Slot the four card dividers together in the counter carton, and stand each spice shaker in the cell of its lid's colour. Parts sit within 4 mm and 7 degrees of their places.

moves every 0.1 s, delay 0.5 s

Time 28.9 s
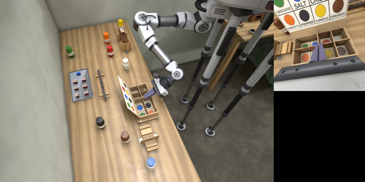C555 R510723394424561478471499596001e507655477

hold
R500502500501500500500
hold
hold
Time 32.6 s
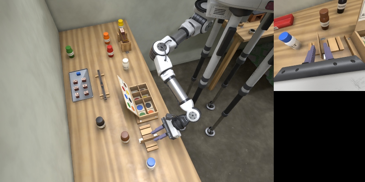C555 R519724335421556477471498596027e529664427

hold
hold
R501490501
R502480504
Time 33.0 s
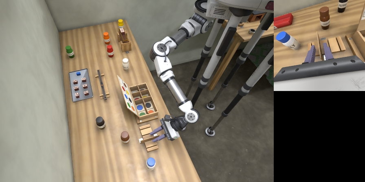C555 R518725334421556477471498596027e530665427

R506471513
R511470524
R515475537499500500500e483479523
R517482547e483473526
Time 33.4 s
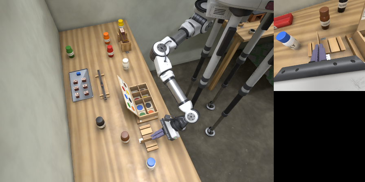C555 R518725334421556477471498596002e530665427

R510486554e483469530
R501487556e482474535
R489489554e480481542
R480490551500500499500e481482548
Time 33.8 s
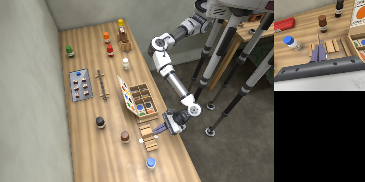C555 R521715339421556476471499596002e526659431

R476495544e482487549
R476501536e487494541
R484509522e492501524
R492513510
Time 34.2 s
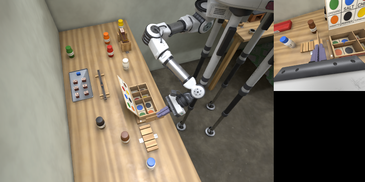C555 R525708360421556475470500595002e519648443

R498511503
hold
R500501500
hold
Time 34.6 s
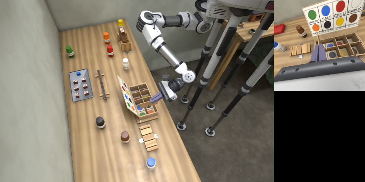C555 R516706378422557475470500595002e512643462

R500501500
R500505500500501500500
R499510500501501501500
R499513500
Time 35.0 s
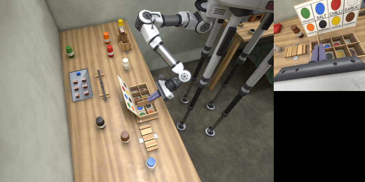C555 R514710381421557476470500595002e511645465

R499514500
R500516500
R501519500
R501520500
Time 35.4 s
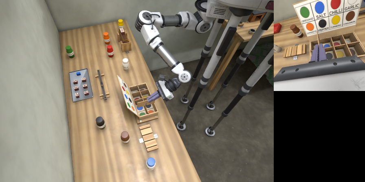C555 R514711381421557476471500596002e511645464

R500521500
R500518500
R500518500501500498500
R500511499
